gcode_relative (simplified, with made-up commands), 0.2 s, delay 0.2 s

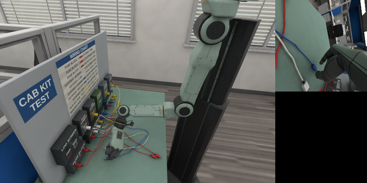R 489 -202 43, 51 -25 -82, 43 90 0, 16, tips 20 32 148, 20 80 150, 8 52 89, -13 49 80. Base. Camera 741 291 816, -58 -62 -53, -75 66 4

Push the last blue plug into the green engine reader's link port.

G91 G1 X-0.4 Y-0.6 Z-8.0 A0.0 B0.0 C0.0 S15.4
